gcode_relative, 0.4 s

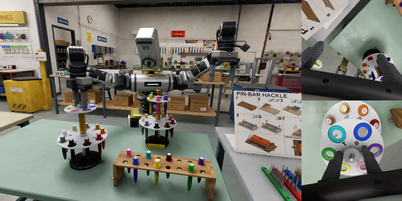R 480 -369 276, 0 0 -100, 62 78 0, 41. L 490 259 392, 0 0 -100, 26 -97 0, 110. Base. Camera 1176 -169 477, -96 14 -26, 14 99 2

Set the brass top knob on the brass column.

T1 G91 G1 X-0.9 Y-0.4 Z5.0 A0.0 B0.0 C0.0 S48.1
